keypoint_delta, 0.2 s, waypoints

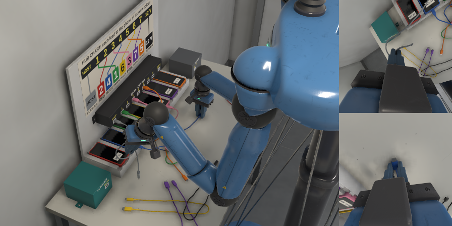R 151 1313 1482, 0 100 0, 84 0 -54, 15. L -125 1052 1011, -41 88 22, 88 32 36, 3. Base. Camera 2106, 1 66 75, 100 -1 0

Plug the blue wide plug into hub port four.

R500498500512500492488500508 L500500500504501501496498498 B500500500
